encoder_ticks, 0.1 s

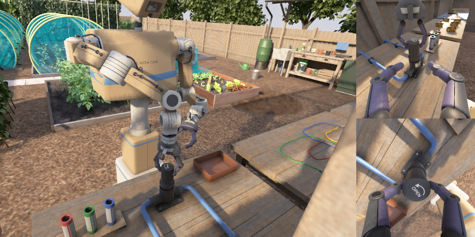R joints 90 -6 -128 61 -56 17 -51, 441 -99 168, 0 0 -100, -84 -54 0, 44, tips 0 -29 145, 0 32 146. L joints -7 12 -13 105 -48 -16 101, 354 31 206, 47 -81 -34, -87 -50 0, 52, tips 0 35 146, 0 -34 147. Torso joints 725. Base. Camera 973 -485 730, -70 56 -44, 60 80 6
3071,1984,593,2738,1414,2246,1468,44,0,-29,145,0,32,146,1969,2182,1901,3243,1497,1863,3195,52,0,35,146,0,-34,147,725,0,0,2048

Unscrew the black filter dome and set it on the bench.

3074,1988,598,2752,1415,2235,1145,29,0,13,122,0,-27,108,1969,2182,1901,3242,1498,1864,3193,52,0,35,146,0,-34,147,725,0,0,2048
